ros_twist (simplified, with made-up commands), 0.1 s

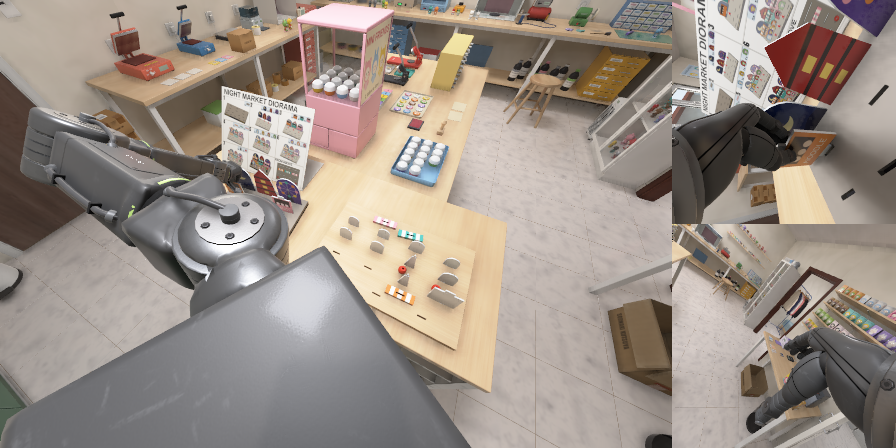R 479 -349 1313, 38 0 -92, 92 0 38, 81, tips 13 -10 103, 18 89 104, 3 90 105, -11 90 102, -24 88 86. L 106 767 914, -25 41 -87, -79 -61 -6, 0, tips 12 -31 104, 20 -43 105, 5 -44 106, -8 -35 50, -18 -35 45. Base. Head 57 54. Camera 91 63 1473, 32 50 -80, 84 -55 0

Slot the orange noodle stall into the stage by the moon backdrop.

right_twist: {linear: {x: 0.000, y: 0.000, z: 0.000}, angular: {x: 0.00, y: 0.00, z: 0.00}}
right_gripper: {position: 0.081}
right_thumb: {thumb_x: 0.000, thumb_y: 0.000, thumb_z: 0.000}
right_index: {index_x: 0.000, index_y: 0.000, index_z: 0.000}
right_middle: {middle_x: 0.000, middle_y: 0.000, middle_z: 0.000}
right_ring: {ring_x: 0.000, ring_y: 0.000, ring_z: 0.000}
right_little: {little_x: 0.000, little_y: 0.000, little_z: 0.000}
left_twist: {linear: {x: -0.005, y: 0.002, z: -0.018}, angular: {x: 0.00, y: 0.00, z: 0.00}}
left_gripper: {position: 0.000}
left_thumb: {thumb_x: 0.000, thumb_y: 0.000, thumb_z: 0.000}
left_index: {index_x: 0.000, index_y: 0.000, index_z: 0.000}
left_middle: {middle_x: 0.000, middle_y: 0.000, middle_z: 0.000}
left_ring: {ring_x: 0.000, ring_y: 0.000, ring_z: 0.000}
left_little: {little_x: 0.000, little_y: 0.000, little_z: 0.000}
cmd_vel: {linear: {x: 0.000, y: 0.000}, angular: {z: 0.00}}
head: {pan: 0.00, tilt: 0.00}
